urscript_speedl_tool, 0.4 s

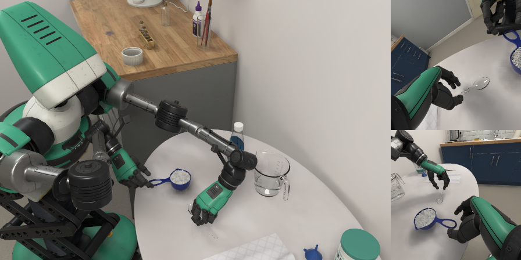R -141 868 868, 61 77 16, 27 -1 -96, 24, tips 15 20 124, 15 75 126, 6 43 74, -10 40 66, -22 39 60. L 39 894 739, -3 100 4, 83 1 56, 22, tips 15 -28 124, 24 -65 126, 6 -66 125, -10 -40 66, -22 -39 60. Camera 1687, 1 61 79, 100 -1 0

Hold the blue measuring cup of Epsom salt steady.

speedl(in_tool([0.005, -0.002, 0.002, 0.03, -0.06, 0.00]), a=5) # right
rq_move(191) # right
set_thumb([0.000, 0.000, 0.000]) # right
set_index([0.000, 0.000, 0.000]) # right
set_middle([0.000, 0.000, 0.000]) # right
set_ring([0.000, 0.000, 0.000]) # right
set_little([0.000, 0.000, 0.000]) # right
speedl(in_tool([-0.001, 0.000, 0.010, 0.00, 0.00, 0.00]), a=5) # left
rq_move(196) # left
set_thumb([0.000, 0.000, 0.000]) # left
set_index([0.000, 0.000, 0.000]) # left
set_middle([0.000, 0.000, 0.000]) # left
set_ring([0.000, 0.000, 0.000]) # left
set_little([0.000, 0.000, 0.000]) # left
